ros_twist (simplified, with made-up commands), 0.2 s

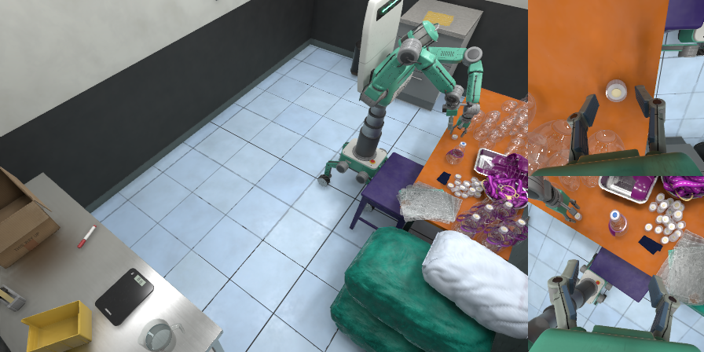R 470 -161 364, 20 30 -93, 34 -91 -22, 100. L 527 187 43, 0 0 -100, -98 -19 0, 58. Base. Camera 557 -1929 1602, -42 49 -77, 78 63 -2

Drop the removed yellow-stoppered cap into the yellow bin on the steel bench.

right_twist: {linear: {x: -0.101, y: 0.009, z: 0.179}, angular: {x: -0.69, y: 0.70, z: -0.82}}
right_gripper: {position: 0.100}
left_twist: {linear: {x: -0.001, y: 0.008, z: -0.101}, angular: {x: 0.01, y: 0.00, z: 0.00}}
left_gripper: {position: 0.058}
cmd_vel: {linear: {x: 0.001, y: 0.000}, angular: {z: 0.00}}
